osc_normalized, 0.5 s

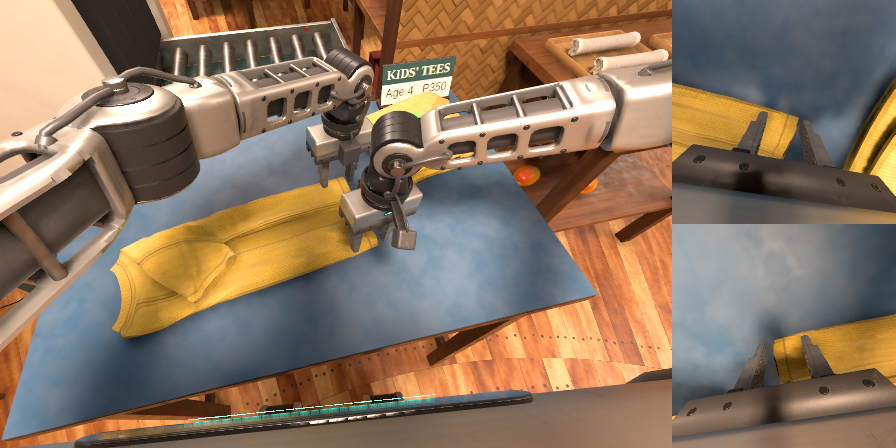R 370 -88 20, -2 7 -100, -34 94 7, 47. L 516 -44 19, -2 7 -100, 34 -94 -7, 46. Base. Head -5 57. Camera 110 -6 478, 54 -5 -84, -9 -100 0

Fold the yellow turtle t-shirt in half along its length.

[0.001, 0.001, -0.019, 0.000, 0.000, 0.000, 0.14, 0.000, 0.001, -0.043, 0.000, 0.000, 0.000, 0.17, 0.000, 0.000, 0.000, 0.000, 0.000]
